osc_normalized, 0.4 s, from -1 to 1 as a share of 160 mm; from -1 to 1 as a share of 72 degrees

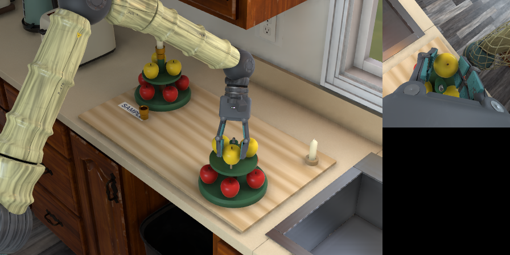R 665 -465 1078, -50 -21 -84, -39 92 0, 49. Camera -479 -1105 2112, 67 45 -59, 55 -84 -2

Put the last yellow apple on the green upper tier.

[0.002, -0.005, -0.130, 0.000, 0.000, 0.000, 0.30]
